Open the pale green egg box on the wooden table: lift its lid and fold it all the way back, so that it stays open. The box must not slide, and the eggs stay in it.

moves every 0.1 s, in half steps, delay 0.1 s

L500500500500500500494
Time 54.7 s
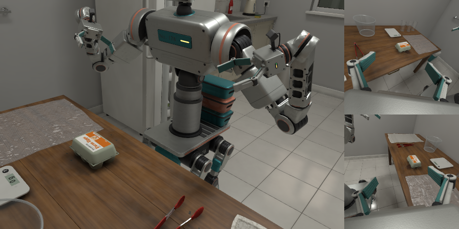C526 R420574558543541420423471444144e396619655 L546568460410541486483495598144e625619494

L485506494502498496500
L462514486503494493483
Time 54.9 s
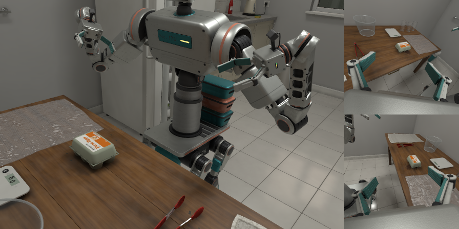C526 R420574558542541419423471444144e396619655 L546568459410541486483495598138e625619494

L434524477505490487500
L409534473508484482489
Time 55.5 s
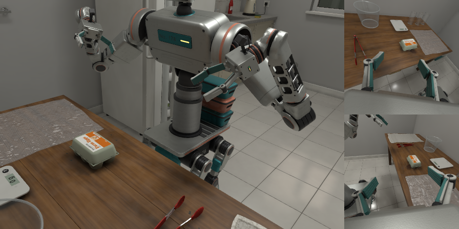C526 R420574558542541419422471444144e396619655 L522577454421557479469491595105e625606480

L400542502508482480489e510362430
L427534504506486485500e516366450
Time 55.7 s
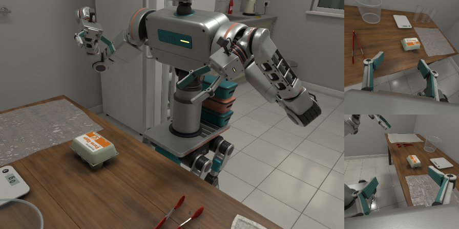C526 R420574558542541419422471444144e396619655 L515580454425562477464491593101e625601477

L450524505504490491500e511390468
L463518506504492495500
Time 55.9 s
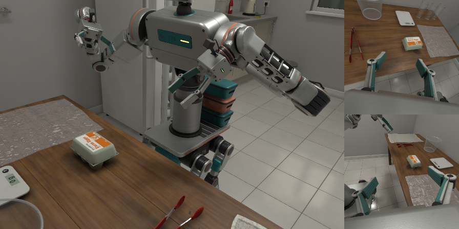C526 R420574558542541419422471444144e396619655 L509582454429566475460491591094e626588471

L465516505504494495500e485444474
L466516503504494495500
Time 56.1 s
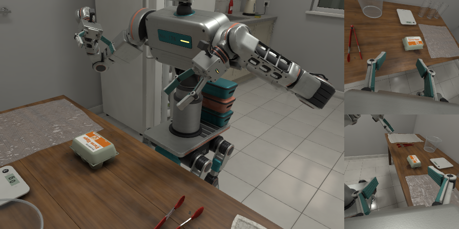C526 R420574558542541419422471444144e396619655 L506584455431567474458491590094e627580469

L466516503503494493489
L456524508506492492500e412538452
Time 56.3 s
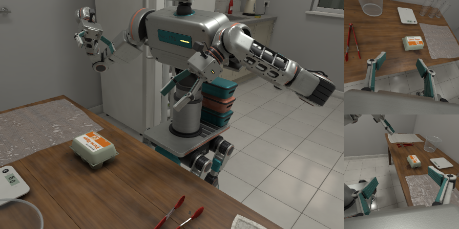C526 R420574558542541419422471444144e396619655 L502586455433569474455491589094e622577465

L436532512508490486500e374550439
L418544520510486482485
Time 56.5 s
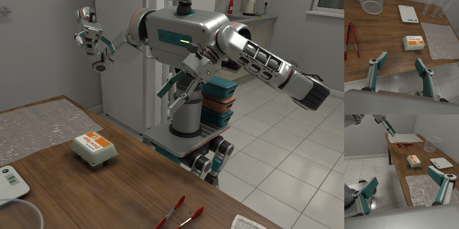C526 R420574558542541419423471444144e396619655 L500587456435571473454490588083e619579463

L404550527508484480500
L397556533507482477489e329498448
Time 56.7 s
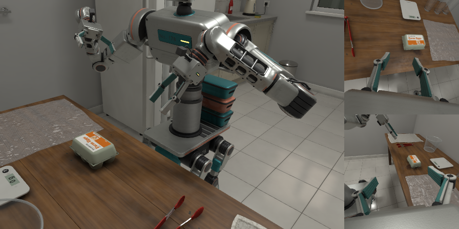C526 R420574558542542419423471444144e396619655 L490592458441576473448490585072e600584455

L395562534508480475500e338472456
L397568535511480474495e349450467
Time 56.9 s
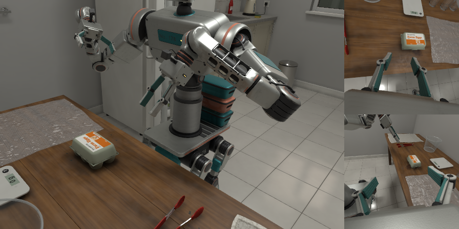C526 R420574558542542419423471444144e396619655 L484596460446579472445492583061e592584453

L398572536511480474500e357442479
L401576535510480476500e363442491
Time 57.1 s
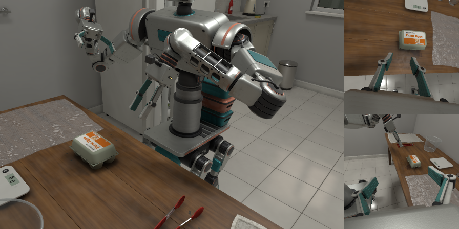C526 R420574558542542419422471444144e396619655 L475602463454584472439493579057e579581450

L404580532512480477500e367446501
L410582530511480479500e374452510
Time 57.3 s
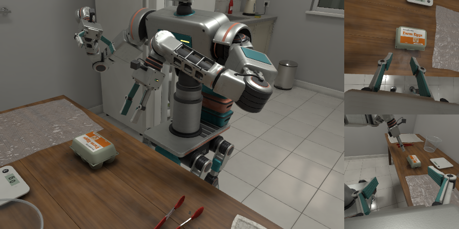C526 R420574558542541419422471444144e396619655 L466608466462588471434496575056e567575449

L423574524510484480500e392462514
L440558518508488486500e418472516
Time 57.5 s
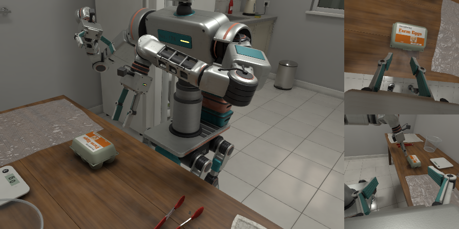C526 R420574558542542419422471444144e396619655 L459615468470591472430498571056e556571449

L465536511506492492500
L483518504
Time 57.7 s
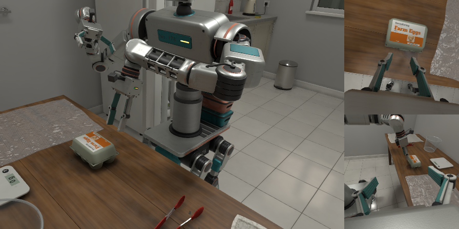C526 R420574558542541419422471444144e395619655 L454620469475593473427500568056e547568450

hold
hold
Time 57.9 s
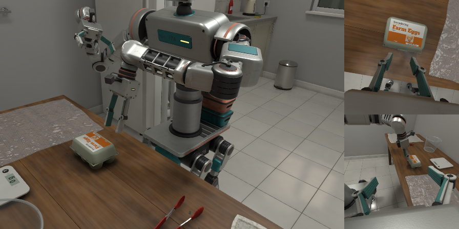C526 R420574558542541419423471444144e395619655 L453621469476593473426501567056e544567451

hold
L498504499
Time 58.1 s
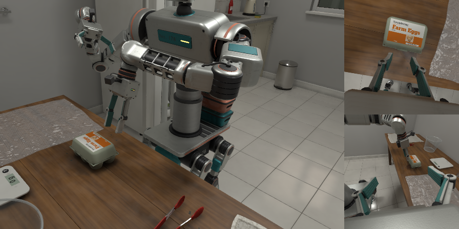C526 R420574558542541419422471444144e396619655 L453621469476593473426500567056e544568451

L492526492
L486552486e499512502
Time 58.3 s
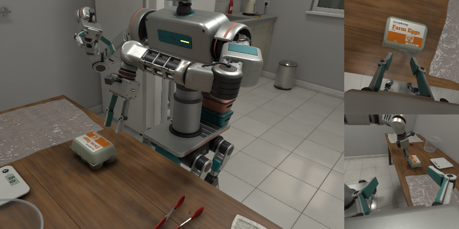C526 R420574558542541419423471444144e396619655 L452621469476593473426500568056e544568451

L483566484e497518503
L485560485e499518502
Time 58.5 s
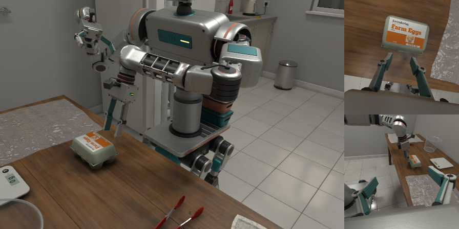C526 R420574558542541419422471444144e396619655 L451626468476593474426500568056e544569451

L489544489
L492530492
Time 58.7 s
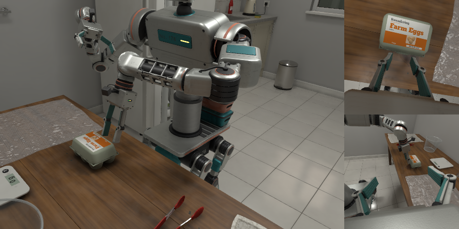C526 R420574558542541419423471444144e396619655 L450631467476593474426500568057e544570452

hold
hold
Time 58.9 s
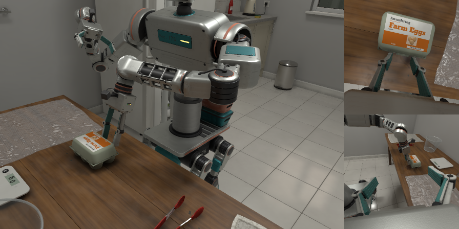C526 R420574558542541419423471444144e396619655 L449633466476593474426500568057e543572452

hold
L501500498500502500482
hold
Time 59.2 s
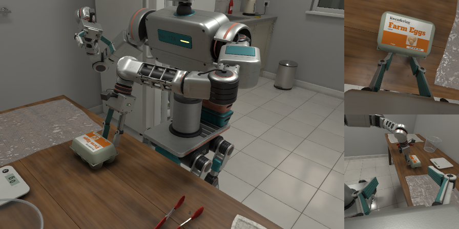C526 R420574558542541419423471444144e396619655 L449634466476593474426500568057e543572452

hold
L500500500
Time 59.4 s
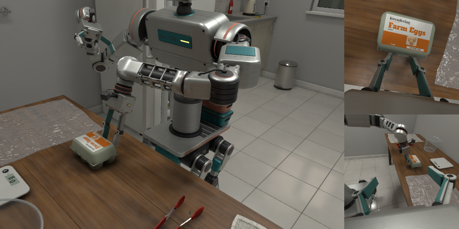C526 R420574558542541419423471444144e396619655 L449634466476593474427500568052e544572452

hold
hold
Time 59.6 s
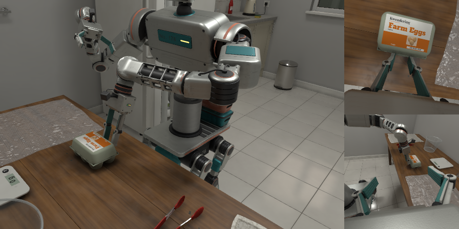C526 R420574558542541419423471444144e396619655 L449634466476593474427500568040e544572452

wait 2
L500492500
L498482499502500501500
L497464497503500499500
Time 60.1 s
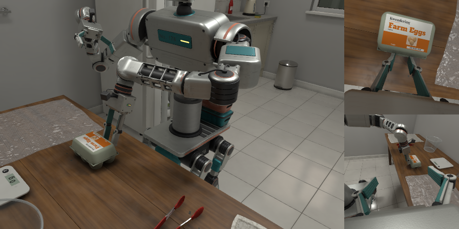C526 R420574558542541419423471444144e396619655 L449633466476593474427500568040e544572452

L492448492503500497500
L485432485503500497500
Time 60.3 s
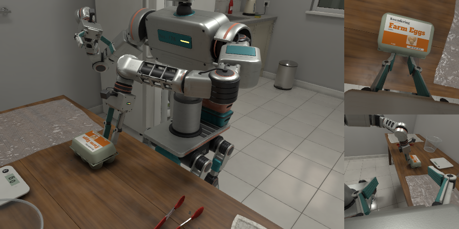C526 R420574558542541419423471444144e396619655 L449631466476594474427500568040e544571452

L476422475504500495500
L465418464504500495500
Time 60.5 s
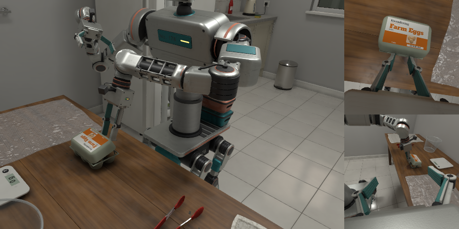C526 R420574558542541419423471444144e396619655 L448626465477594476427500568040e542568452

L456422454504500495500
L449434446504500495500
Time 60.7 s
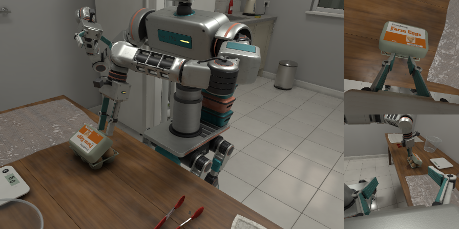C526 R420574558542541419423471444144e396619655 L445617461479595477427500568040e539561453

L443446439504500495500
L439460433503500497500
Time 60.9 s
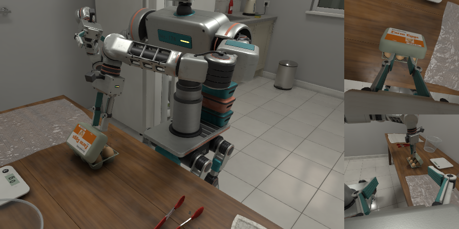C526 R420574558542541419422471444144e396619655 L442613458480595478427500568040e537559454

L434472429503500497500
L432488428503500497500
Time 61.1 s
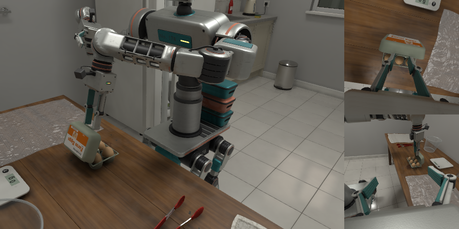C526 R420574558542541419422471444144e396619655 L437609452481596480427500568040e532556456

L432500428503500497500
L435516432503500497500
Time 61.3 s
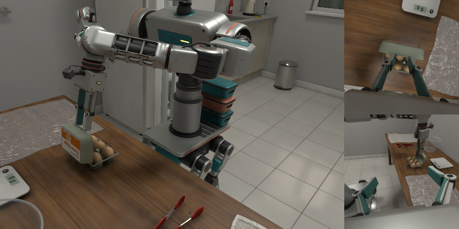C526 R420574558542541419422471444144e396619655 L431607446482597481427500568040e526555459

L440526436503500497500
L449534446
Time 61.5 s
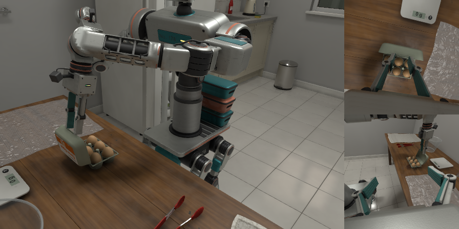C526 R420574558542541419422471444144e396619655 L426608441484597483427500568040e519554463

L459536457501500498510
L472532469
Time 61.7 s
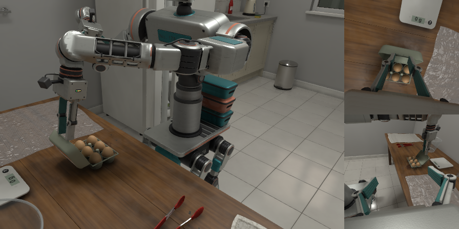C526 R420574558542542419422471444144e396619655 L421610436485598485427500568040e511555469

L481526479500500500500
L488518486
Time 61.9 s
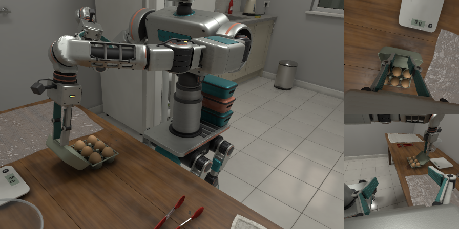C526 R420574558542542419423471444144e396619655 L418613433486598485427500568044e505556475

hold
hold
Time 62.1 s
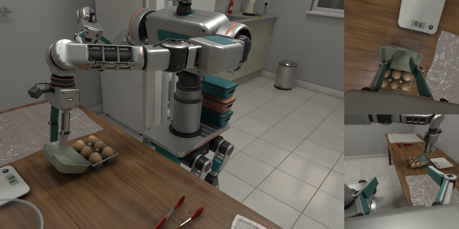C526 R420574558542541419423471444144e396619655 L417615431486598485427499568050e501557479

hold
hold
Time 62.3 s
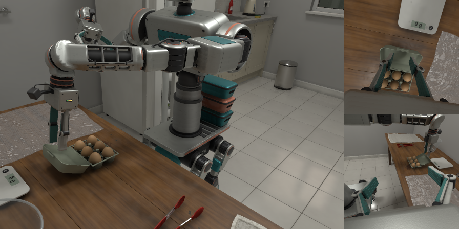C526 R420574558542541419423471444144e396619655 L417615431485598485427500568050e501557479

hold
hold
L502478501497500501516
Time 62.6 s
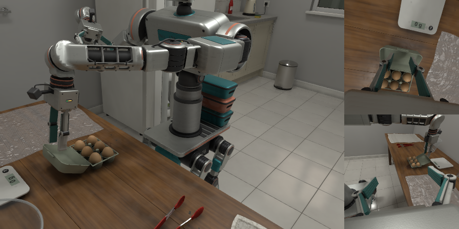C526 R420574558542541419423471444144e396619655 L417615431485598485427500568050e501557479

L503452503497500503540
L511420509493500506540
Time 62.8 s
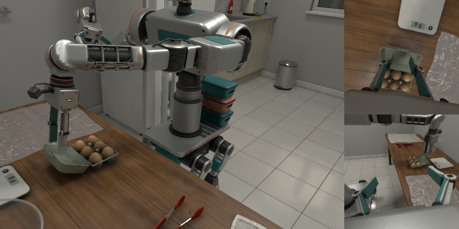C526 R420574558542541419422471444144e396619655 L417614431485598484427500568050e502557478

L518404518492498508540
L529398529490498509540
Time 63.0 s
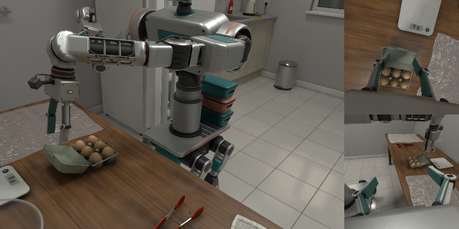C526 R420574558543541419423471444144e396619655 L417607432483597482427500568086e505554475

L536402539492500508540
L538418540493500506540e565464458
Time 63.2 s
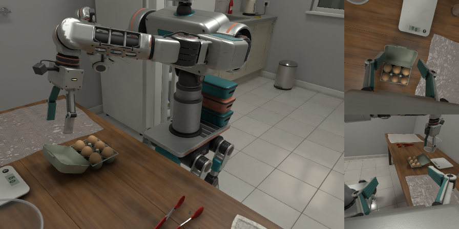C526 R420574558543541419423471444144e396619655 L420598434481596479426500568113e511550470

L533436535496500505518
L520464524
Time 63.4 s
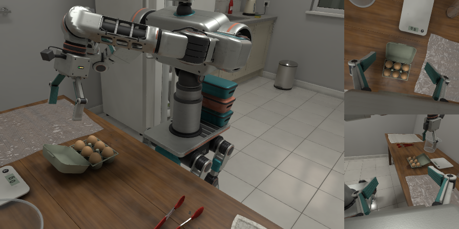C526 R420574558543541419423471444144e396619655 L423591438479595477426500568144e518546466

L511482511
hold
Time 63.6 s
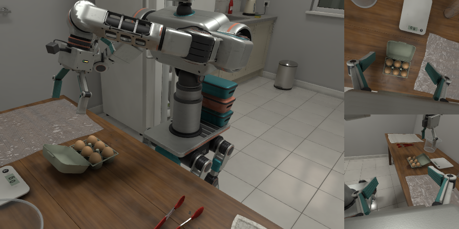C526 R420574558543541419423471444144e396619655 L425588440478595476426500568144e521544464

hold
hold
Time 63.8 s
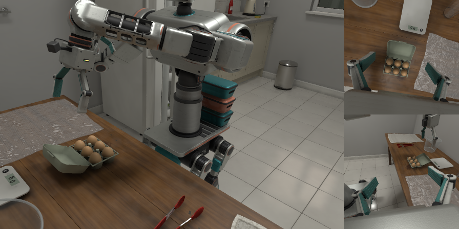C526 R420574558543541419423471444144e396619655 L425588440478595476426500568144e521544463

hold
hold
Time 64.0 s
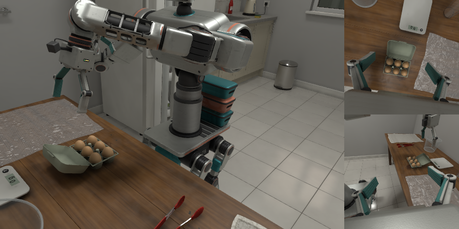C526 R420574558542541419423471444144e396619655 L425588440478595476426500568144e521544464

hold
hold
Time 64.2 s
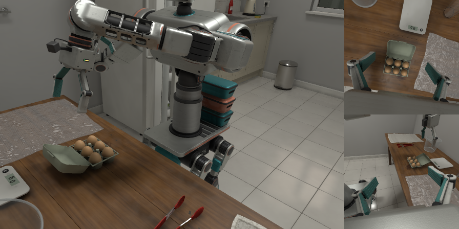C526 R420574558542541419423471444144e396619655 L425588440478595476426500568144e521544464

hold
hold
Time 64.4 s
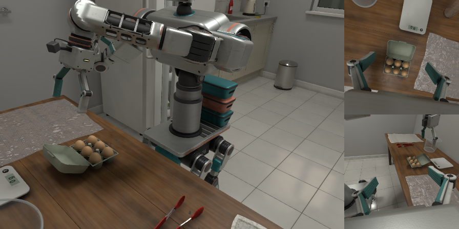C526 R420574558542541419423471444144e396619655 L425588440478595476426500568144e521544464

done
